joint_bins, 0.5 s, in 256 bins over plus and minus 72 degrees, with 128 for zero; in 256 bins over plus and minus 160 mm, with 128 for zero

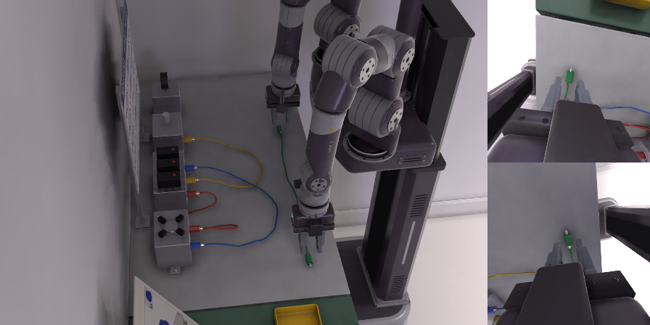R joints -27 -13 70 117 -32 11 151, 219 -134 51, 0 -11 -99, -100 4 0, 30. L joints 40 -4 63 111 -39 7 87, 232 356 53, 0 11 -99, 100 -4 0, 29. Torso joints 763. Base. Camera 508 1292 1254, -9 -72 -69, -99 13 -1

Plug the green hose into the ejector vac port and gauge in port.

127 128 147 112 122 126 135 83 127 126 148 110 123 127 135 80 128 128 128 128
